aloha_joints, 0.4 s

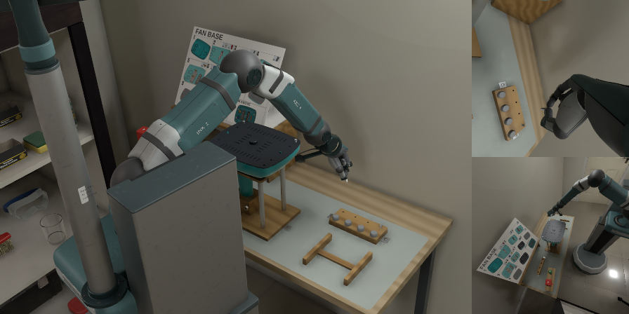R joints 92 56 88 -2 -43, 25 -662 194, -41 -15 -90, 51 -85 -10, 0, tips 17 34 107, 20 53 109, 7 45 63. Torso joints 716. Base. Camera -866 448 1194, 66 -52 -54, -65 -76 -7
[1.605, 0.969, 1.531, -0.041, -0.743, 0.00, 0.017, 0.034, 0.107, 0.020, 0.053, 0.109, 0.007, 0.045, 0.063, 0.716, 0.000, 0.000, 0.000]

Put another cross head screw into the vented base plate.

[1.521, 0.720, 1.757, -0.008, -0.742, 0.00, 0.019, 0.041, 0.103, 0.020, 0.046, 0.105, 0.007, 0.045, 0.063, 0.716, 0.000, 0.000, 0.000]
